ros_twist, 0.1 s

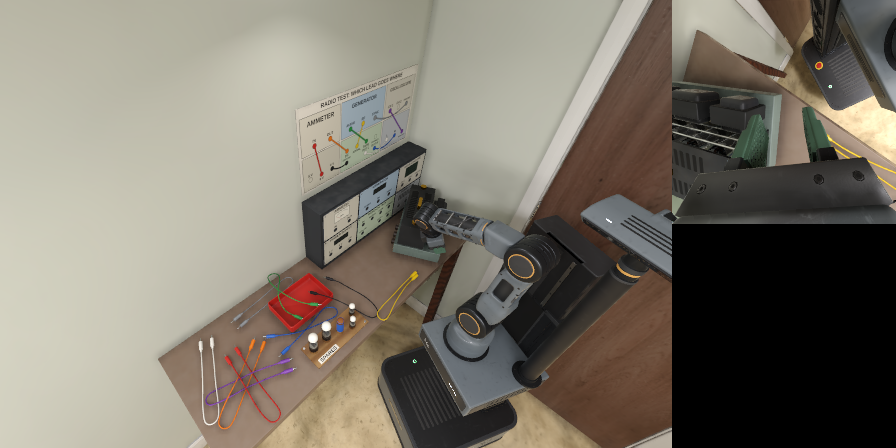R 56 -276 159, -47 -1 -88, 35 92 -20, 42. Base. Camera 688 397 1039, -23 -69 -68, -95 31 1

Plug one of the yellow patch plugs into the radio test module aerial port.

twist: {linear: {x: 0.129, y: -0.018, z: -0.145}, angular: {x: 0.22, y: 0.66, z: 1.04}}
gripper: {position: 0.042}
cmd_vel: {linear: {x: 0.000, y: 0.000}, angular: {z: 0.00}}
